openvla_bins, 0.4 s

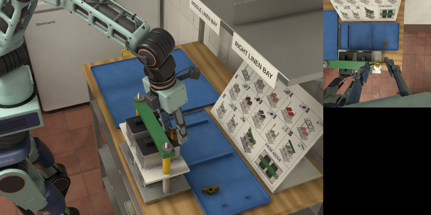R 34 60 1040, 17 67 72, 61 50 -61, 53. Base. Camera 970, 0 -77 -64

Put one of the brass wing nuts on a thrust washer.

124 128 127 128 128 128 83 128 128 128
